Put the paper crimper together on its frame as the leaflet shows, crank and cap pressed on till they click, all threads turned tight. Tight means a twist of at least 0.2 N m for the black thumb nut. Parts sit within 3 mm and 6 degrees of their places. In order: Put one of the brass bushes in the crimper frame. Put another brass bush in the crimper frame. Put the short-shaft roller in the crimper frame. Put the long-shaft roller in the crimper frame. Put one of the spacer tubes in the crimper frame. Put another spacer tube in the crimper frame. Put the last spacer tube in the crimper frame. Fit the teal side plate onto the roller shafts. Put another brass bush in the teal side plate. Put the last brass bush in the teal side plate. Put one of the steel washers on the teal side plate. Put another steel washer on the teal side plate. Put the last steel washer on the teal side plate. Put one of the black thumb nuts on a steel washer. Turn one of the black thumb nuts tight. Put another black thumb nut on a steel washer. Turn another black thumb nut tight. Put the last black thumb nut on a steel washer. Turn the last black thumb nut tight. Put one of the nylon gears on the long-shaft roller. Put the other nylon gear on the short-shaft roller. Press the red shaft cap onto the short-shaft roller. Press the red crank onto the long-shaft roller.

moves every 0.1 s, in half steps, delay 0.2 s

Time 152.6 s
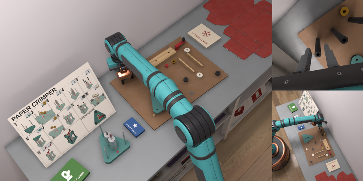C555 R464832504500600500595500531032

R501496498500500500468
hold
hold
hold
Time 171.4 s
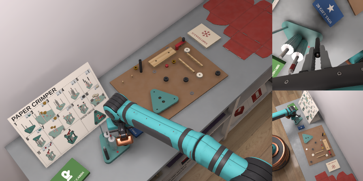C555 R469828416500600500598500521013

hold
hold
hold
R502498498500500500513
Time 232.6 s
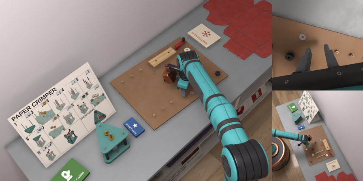C555 R547841482499600499459499409032

hold
hold
hold
hold
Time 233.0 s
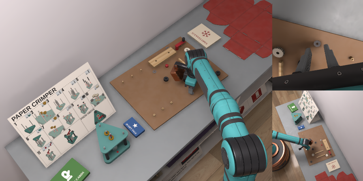C555 R551843485500600500459500409032

hold
hold
hold
R497498499
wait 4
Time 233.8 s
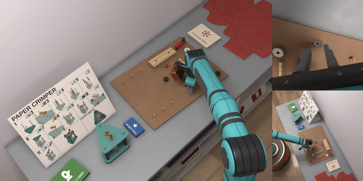C555 R551843485500600500459500409032

R501500497
R502504495
R502510495
R504512494
R503512497
R503512497
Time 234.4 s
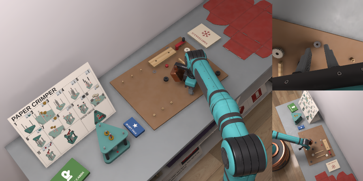C555 R551844485500600500459500409032

R501512497
R501514497
R501514497
R499514498
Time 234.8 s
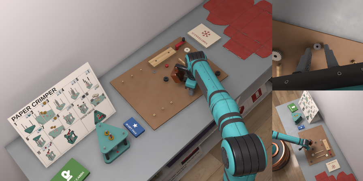C555 R551847484500600500459500409032

R499514498
R499514498
R499512498
R499512498
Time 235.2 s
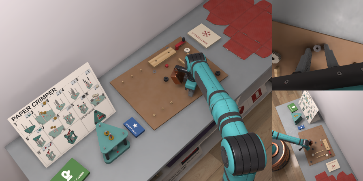C555 R551849484500600500459500409032

R499510498
hold
R499498498
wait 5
R499498498500500500497
R499498498500500500496
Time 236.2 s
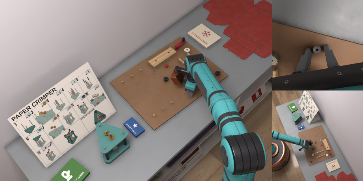C555 R551850484500600500459500409032

R499498498500500500497
hold
R501498497500500500497
hold
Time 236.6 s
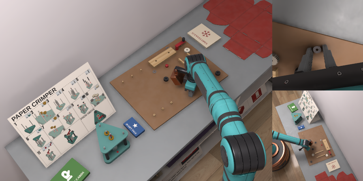C555 R551850484500600500459500409026

R501498497500500500497
hold
R500498500500500500497
hold
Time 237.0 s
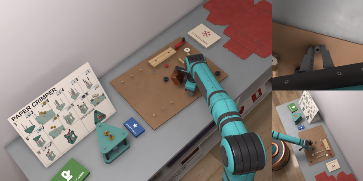C555 R551850484500600500459500409019

hold
R499498498
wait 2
R495476494500500500496
R487454486500500500509
R466428469
R442416449
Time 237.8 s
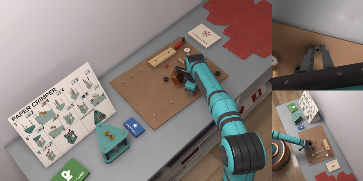C555 R551848484500600500459500409019

R414416427
R395422411
R382432399
R376440394
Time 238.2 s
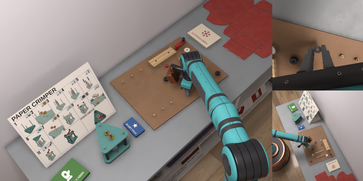C555 R542837476500600500459500409020

R371446389499498503500
R369450388
R369452388
R370452389
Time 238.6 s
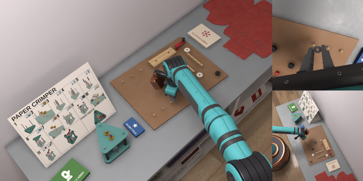C555 R519826458500600500460500408020

R370452389
R370452389
R370452387498498501500
R369454389
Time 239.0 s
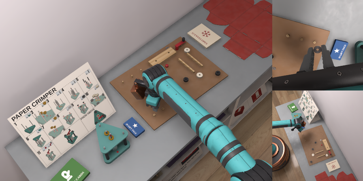C555 R501820443500600500460500408020

R369454389
R369454388
R370454388
R370458388
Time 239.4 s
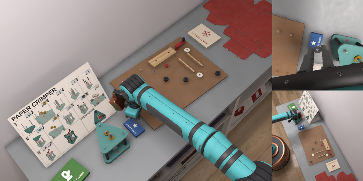C555 R480813425501600500461501408020

R376466394
R387476403499498503500
R408496422
R432510442
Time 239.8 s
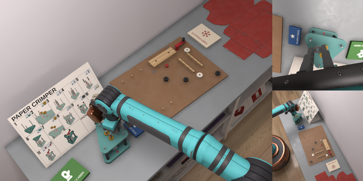C555 R458806406501600500461500408020

R461514464
hold
hold
hold
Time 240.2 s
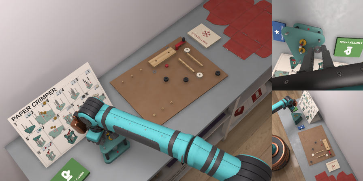C555 R449808399500600500462500408019

hold
hold
hold
R504498500
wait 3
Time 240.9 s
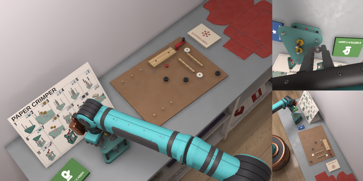C555 R449808399500600500462500408020

hold
R504500498500500500507
R506504498
R507508497
R507510497500500500507
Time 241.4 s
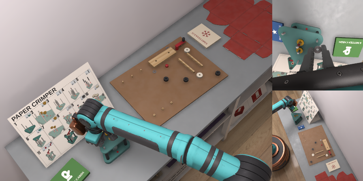C555 R449808399500600500462500408019

R507510497
R506512498
R504512498
R504514498
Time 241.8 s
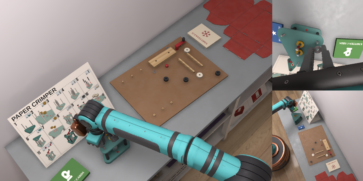C555 R450810399500600500462500408019

R502514499
R502514499
R502512499
R504512498
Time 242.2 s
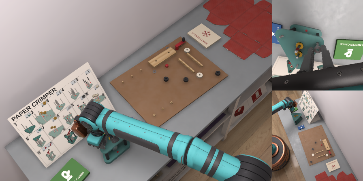C555 R450813399500600500462500408019

R504512498
R504512498
R502512499
R502512499
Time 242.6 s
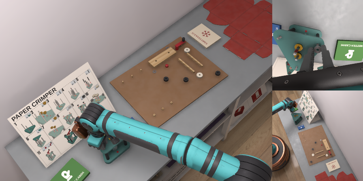C555 R450815399500600500462500408019

R502514499
R502514499
R502514499
R502512499
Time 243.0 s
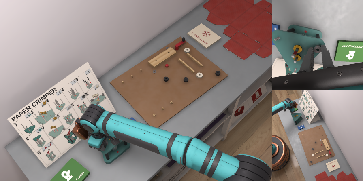C555 R450818399500600500462500408019

R504512498
R504512498
R504512498
R502512499
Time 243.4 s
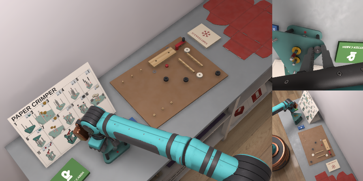C555 R450821399500600500462500408019

hold
R502504499
hold
hold
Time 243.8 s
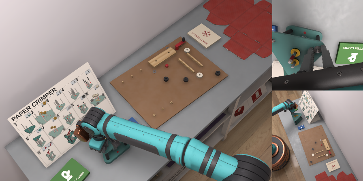C555 R450822399500600500462500408019

R501498497500500500510
R501498497500500500508
hold
R504498498
hold
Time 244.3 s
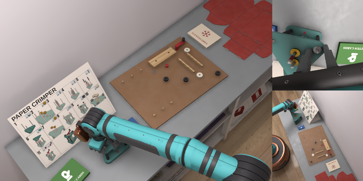C555 R450822399500600500462500408027

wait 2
R502476499
R503452501
R507418512
R516400528500502500505
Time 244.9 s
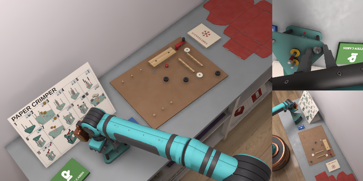C555 R450821399500600500462500408027

R533406564500506500500
R548428599500510500500
R562468630500514500500
R569502645502516499500
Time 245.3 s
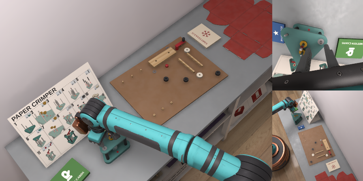C555 R453807404500600500460500408032

R571530648502520499500
R571544648502522499500
R571552648502524499500
R571554648502526499500
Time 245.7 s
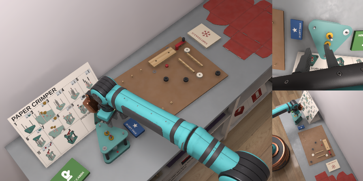C555 R463807427500600499452499412032

R571554646502528499500
R570556648502528499500
R569556647502528499500
R571556648502528499500
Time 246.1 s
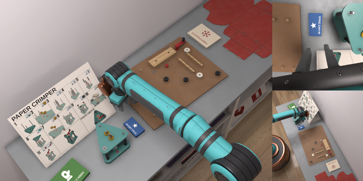C555 R473816450500600499440499420032

R570556648503528500500
R570556647503528500500
R570556647503526500500
R569556646501526499500
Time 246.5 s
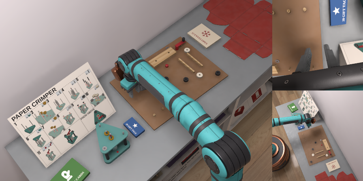C555 R485826477500600499427499432032

R569556647501524498500
R568554645501522498500
R565552636503518500500
R559548625503516500500
